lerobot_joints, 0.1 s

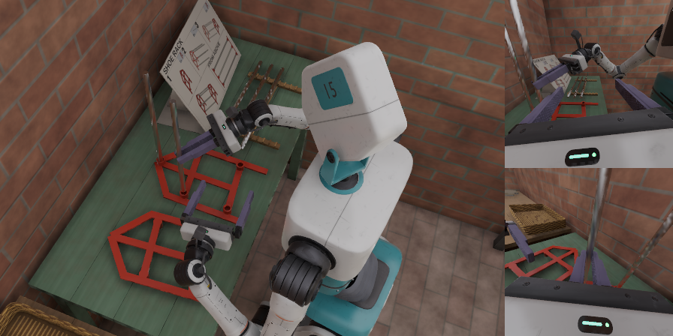R joints 36 29 -37 121 -132 55 5, 522 16 220, 57 74 -36, 79 -61 0, 15. L joints -4 17 8 134 -83 78 -40, 344 56 236, 20 -98 -7, -97 -21 13, 128. Torso joints 307. Base. Camera -41 686 1424, 25 -51 -82, -86 -50 5
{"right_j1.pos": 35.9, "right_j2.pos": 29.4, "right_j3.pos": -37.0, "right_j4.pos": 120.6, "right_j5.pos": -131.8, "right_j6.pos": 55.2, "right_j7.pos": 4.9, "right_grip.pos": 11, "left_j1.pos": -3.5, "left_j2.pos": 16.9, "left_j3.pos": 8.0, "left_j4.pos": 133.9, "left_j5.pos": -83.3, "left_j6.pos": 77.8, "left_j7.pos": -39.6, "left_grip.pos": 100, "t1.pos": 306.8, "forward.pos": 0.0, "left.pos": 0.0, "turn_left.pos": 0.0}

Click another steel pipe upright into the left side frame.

{"right_j1.pos": 35.2, "right_j2.pos": 29.4, "right_j3.pos": -37.2, "right_j4.pos": 120.4, "right_j5.pos": -132.1, "right_j6.pos": 54.6, "right_j7.pos": 4.5, "right_grip.pos": 0, "left_j1.pos": -3.5, "left_j2.pos": 16.8, "left_j3.pos": 8.0, "left_j4.pos": 133.9, "left_j5.pos": -83.4, "left_j6.pos": 77.8, "left_j7.pos": -39.6, "left_grip.pos": 100, "t1.pos": 306.8, "forward.pos": 0.0, "left.pos": 0.0, "turn_left.pos": 0.0}
